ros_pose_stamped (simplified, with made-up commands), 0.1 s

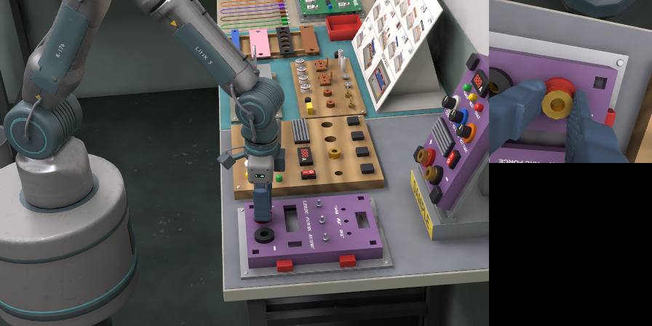R 413 -269 858, 0 9 -100, 40 91 8, 25. Base. Camera 2 -1546 1827, 24 81 -54, 94 -33 -7
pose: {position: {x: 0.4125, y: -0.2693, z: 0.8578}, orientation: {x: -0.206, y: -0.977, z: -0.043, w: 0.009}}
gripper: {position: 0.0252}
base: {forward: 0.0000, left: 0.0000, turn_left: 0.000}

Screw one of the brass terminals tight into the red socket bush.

pose: {position: {x: 0.4160, y: -0.2727, z: 0.8585}, orientation: {x: -0.449, y: -0.893, z: -0.044, w: -0.001}}
gripper: {position: 0.0143}
base: {forward: 0.0000, left: 0.0001, turn_left: 0.000}
